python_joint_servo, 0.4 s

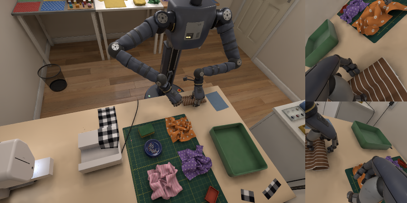R joints 53 68 -81 117 66 -34 10, 446 -198 853, -3 12 -99, 73 68 6, 18, tips 15 23 124, 15 70 125, 7 43 74, -10 40 66, -22 40 60. L joints 44 20 -88 108 7 -83 82, 421 -15 768, 1 1 -100, -99 14 -1, 49, tips 15 -15 124, 24 -78 125, 6 -79 125, -10 -40 66, -21 -39 60. Torso joints 711. Base. Camera 954 -574 1677, -54 23 -81, 28 96 8
right.servo_j([0.932, 1.185, -1.405, 2.041, 1.160, -0.587, 0.169])
right.gripper.move(0.018)
right.move_thumb(0.015, 0.023, 0.124)
right.move_index(0.015, 0.070, 0.125)
right.move_middle(0.007, 0.043, 0.074)
right.move_ring(-0.010, 0.040, 0.066)
right.move_little(-0.022, 0.040, 0.060)
left.servo_j([0.760, 0.357, -1.544, 1.882, 0.123, -1.452, 1.426])
left.gripper.move(0.049)
left.move_thumb(0.015, -0.015, 0.124)
left.move_index(0.024, -0.078, 0.125)
left.move_middle(0.006, -0.079, 0.125)
left.move_ring(-0.010, -0.040, 0.066)
left.move_little(-0.021, -0.039, 0.060)
torso.move(0.711)
base.move(0.000, 0.000, 0.000)

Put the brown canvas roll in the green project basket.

right.move_index(0.015, 0.071, 0.125)
right.move_middle(0.007, 0.044, 0.074)
right.move_little(-0.021, 0.040, 0.060)
left.gripper.move(0.039)
left.move_thumb(0.015, -0.020, 0.124)
left.move_index(0.024, -0.073, 0.125)
left.move_middle(0.006, -0.074, 0.125)
